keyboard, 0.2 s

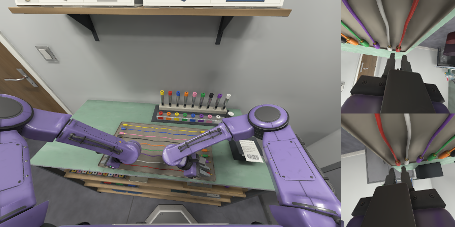R 166 572 174, 76 64 -10, 13 1 99, 19. L -323 572 230, -77 63 10, -13 0 -99, 19. Base. Head 0 46. Camera 617, 0 72 70, 100 0 0

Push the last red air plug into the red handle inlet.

R> d1 f4 L> a1 f4 w1
